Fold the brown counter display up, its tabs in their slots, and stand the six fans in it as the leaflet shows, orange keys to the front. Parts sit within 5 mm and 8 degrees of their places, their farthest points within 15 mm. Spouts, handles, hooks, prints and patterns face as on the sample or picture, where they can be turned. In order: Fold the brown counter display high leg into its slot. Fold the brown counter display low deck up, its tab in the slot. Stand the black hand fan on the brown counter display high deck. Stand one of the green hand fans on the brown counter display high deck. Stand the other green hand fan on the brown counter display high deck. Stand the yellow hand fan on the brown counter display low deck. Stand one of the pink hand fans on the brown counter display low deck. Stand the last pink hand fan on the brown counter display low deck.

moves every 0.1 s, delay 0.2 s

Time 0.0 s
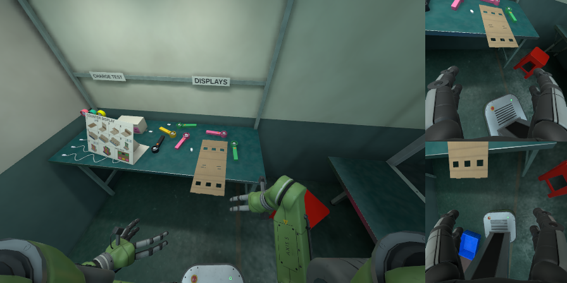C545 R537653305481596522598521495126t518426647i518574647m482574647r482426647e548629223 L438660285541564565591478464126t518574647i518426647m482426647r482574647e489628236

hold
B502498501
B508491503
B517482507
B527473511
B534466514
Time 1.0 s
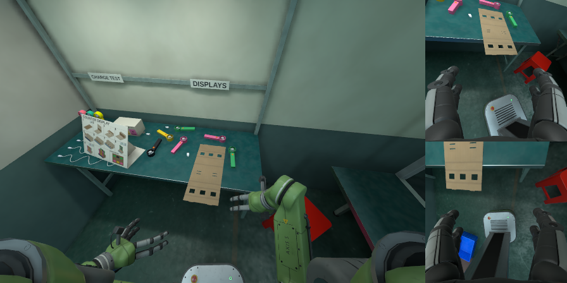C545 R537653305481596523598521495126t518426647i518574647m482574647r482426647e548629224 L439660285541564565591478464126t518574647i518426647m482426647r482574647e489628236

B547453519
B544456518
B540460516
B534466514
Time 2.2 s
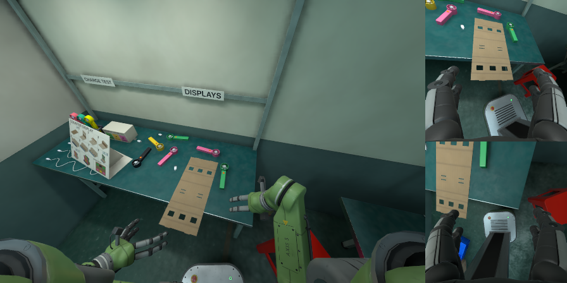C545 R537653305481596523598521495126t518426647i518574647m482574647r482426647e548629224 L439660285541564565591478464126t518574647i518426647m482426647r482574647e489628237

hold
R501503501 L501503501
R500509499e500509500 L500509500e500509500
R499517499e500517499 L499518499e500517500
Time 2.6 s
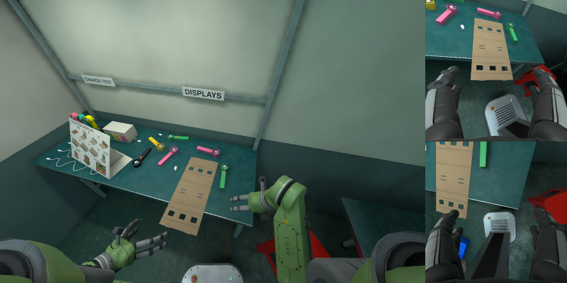C545 R537653305481596522598521495126t518426647i518574647m482574647r482426647e547629223 L438661285541564565591478464126t518574647i518426647m482426647r482574647e488628236

R498524499e500523499 L499524499e500523500
R499526499e500524499 L499526499e500525500
R500525500e500524500 L500524500e500524500
R500521500e500522501 L500521500e500522500
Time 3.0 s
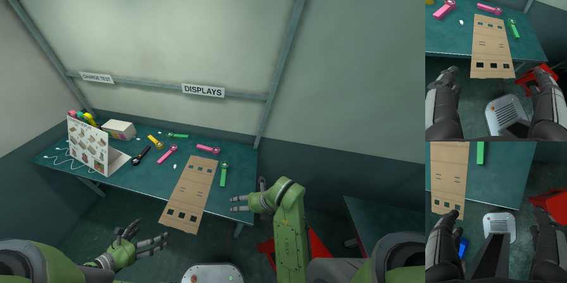C545 R537655305481596522598521495126t518426647i518574647m482574647r482426647e548630223 L439662285541564565591478464126t518574647i518426647m482426647r482574647e489629236

R500515500e500519502 L500515500e500518500
R500507500e500510502 L500507500e500511500
Le500504500
hold
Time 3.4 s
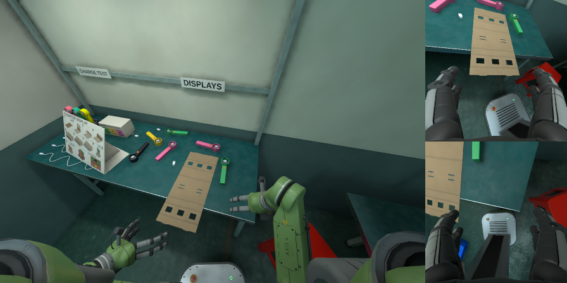C545 R537654305481596522598521495126t518426647i518574647m482574647r482426647e548630223 L439661285541564565591478464126t518574647i518426647m482426647r482574647e489628236

hold
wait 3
R496501508504503499500t500505500i500495500m500495500r500505500e502497495 L490505505502500499500t500494500i500506500m500506500r500494500
R493503517508507499500t500511500i500489500m500489500r500511500e505503497 L480509511503500498500t500489500i500511500m500511500r500489500
R489505525512510499500t500511500i500489500m500489500r500511500 L474513518503500498500t500488500i500512500m500512500r500488500
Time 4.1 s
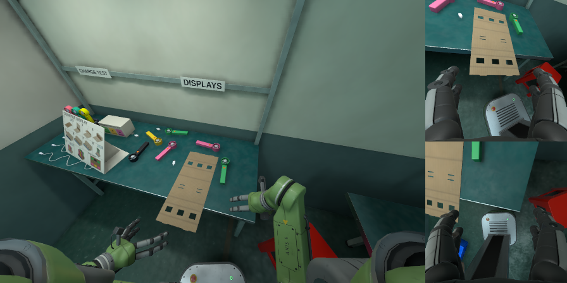C545 R537654306481595523598521494126t518426647i518574647m482574647r482426647e548629223 L438661285541564565591478464126t518574647i518426647m482426647r482574647e487630236

R487505531515511500500t500509499i500489499m500489499r500511499 L472515523502501499500t500491500i500511500m500511500r500489500
R486506535518512501500t500507500i500489500m500489500r500511500 L473516527499502501500t500494500i500511500m500511500r500489500
R486508536520513502500t500506500i500489500m500489500r500511500 L475517531497502503500t500495500i500511500m500511500r500489500
R486508535521513504500t500506500i500488500m500488500r500512500 L481517533494502505500t500495500i500511500m500511500r500489500
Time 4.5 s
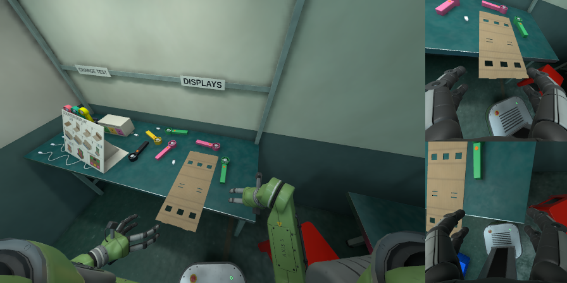C545 R533654317487590542596521484104t518440647i518559647m482559647r482441647e551635224 L428665293544560567590477462103t518560647i518441647m482441647r482559647e473639234

R487508533522512505500t500506500i500489500m500489500r500511500 L487516534491502507500t500493500i500511500m500511500r500489500
R488509531522510506500t500507500i500489500m500489500r500511500 L496514533488501509500t500492500i500511500m500511500r500489500
R489509530522509507500t500508500i500488500m500488500r500512500 L504512532487500512500t500492500i500511500m500511500r500489500
R490509529522507508500t500509500i500488500m500488500r500512500 L511510527487497513500t500492500i500505500m500505500r500495500
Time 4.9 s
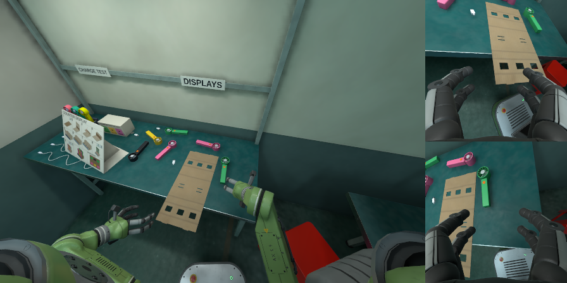C545 R528657332493574567591532475083t518447647i518546647m482546647r482454647e555641222 L421672307542570558590479461083t518553647i518454647m482454647r482546647e460644234

R490509527523506509500t500509500i500488500m500488500r500512500 L516508522488495514500t500491500i500505500m500505500r500495500
R491509526522504510500t500509500i500488500m500488500r500512500 L521506517490493515500t500491500
R491509526522501510500t500511500i500489500m500489500r500511500 L523504513493492515500t500501500
R492509527521499511500t500512500i500494500m500494500r500506500 L525503508497491514500t500492499i500516497m500516497r500484497
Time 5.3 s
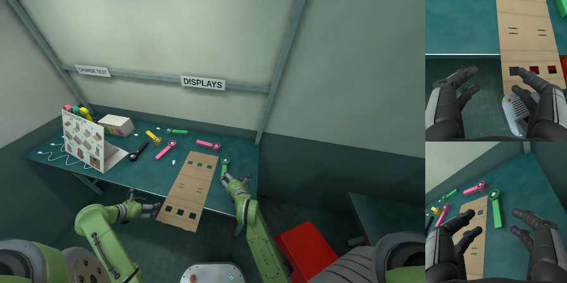C545 R523660345493549587584550479058t518458647i518532647m482532647r482468647e557645221 L426677318525586545594489468064t518542647i518462647m482462647r482538647e456645231

R492509527520497511500t500512500i500496500m500496500r500504500 L526503505500491513500t500497500i500501500m500501500r500499500
R492508527517494512500t500503500i500494499m500494499r500506499 L527502501503491512500t500491499i500509499m500509499r500491499
R493509526514491511500t500513496i500479493m500479493r500521493 L525502498505492510500t500499500i500493501m500493501r500507501
R495509519510492508500t500504500i500501500m500501500r500499500e490493517 L518501496505494507500t500501500e493499484
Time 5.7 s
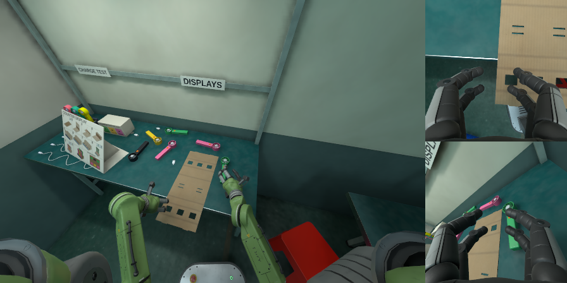C545 R519663357486521597575566497036t518472647i518524647m482524647r482476647e554649225 L435678322502590543598507480050t518536647i518470646m482470646r482530646e454645222

R499505511505495505500t500510498i500492497m500492497r500508497e495492509 L510501496504497503500e493496486
R501500506503497503500t500498502i500511503m500511503r500489503 L506500497503498501500
R502498507503497502500 L505501496503499501500
R501500506502496502500 L506500497503499501500e496498491
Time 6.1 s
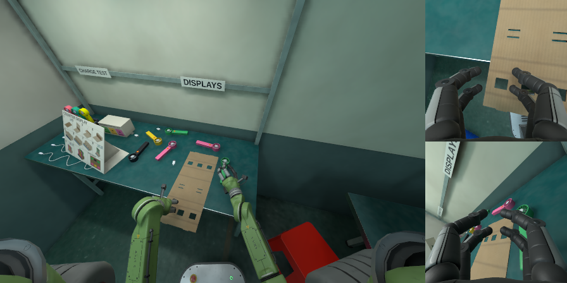C545 R517667364476507597567573511018t518480645i518515644m482515644r482485644e551649230 L442681320491587548598516489055t518536647i518465647m482465647r482535647e450645215

R499500505501495503500 L506500497503499501500
R498503505501496503500 L506501497502498501500
R498500507502496502500 L506500497503498501500
R499502513502492504500 L509501494506498500500
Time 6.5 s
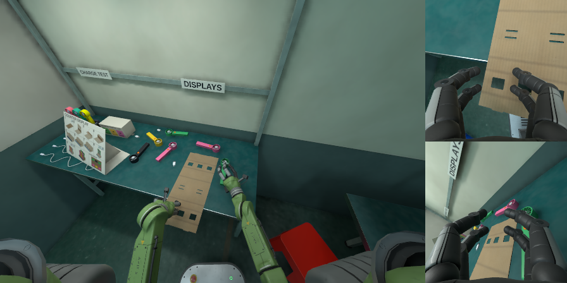C545 R517668367471503596564575517030t518477647i518523646m482523646r482477646e549644235 L444683320489585552598518491056t518536647i518464647m482464647r482535647e448646212

R498502522501486507500 L513502488510498499500
R497503527499481508500e497477554 L515503485513499496500e488493479
R497504527495478506500 L513503484514500494500
R498504527490476505500 L510503483515501493500
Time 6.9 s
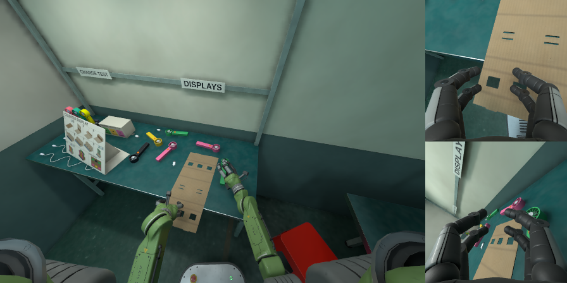C545 R516669374457498590555579528030t518477647i518523646m482523646r482477646e548640250 L448683317488579559598518496056t518536647i518464647m482464647r482536647e443643202

R499505528485475503500 L509503482514501493500
R500507525481475501500e515478566 L508503484512501493500
R501506524478476498500 L507503486510502493500
R501506520478479497500 L505503488509502494500
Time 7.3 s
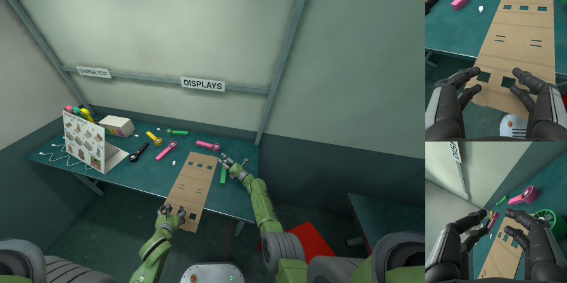C545 R514670385430506571539586532030t518477647i518523646m482523646r482477646e552629276 L453682310496567574600509498056t518536647i518464647m482464647r482536647e436634188

R501502517481483496500 L504502489508502495500
R500502510486489496500 L503502492505502496500
R500498505493495497500e502506511 Le504490496
L500499498501500499500
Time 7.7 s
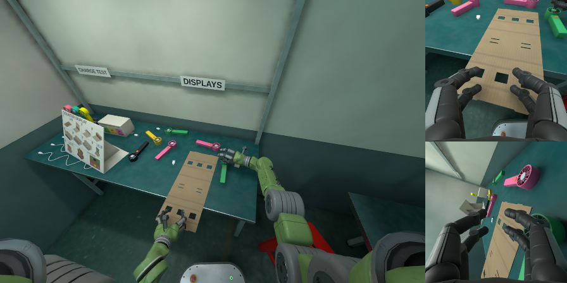C545 R514671392414525544535592517030t518477647i518523646m482523646r482477646e558616299 L455682306503559581600501496056t518536647i518464647m482464647r482536647e435628181

Le498494502
Le498494502
Le498495502
Le498495502
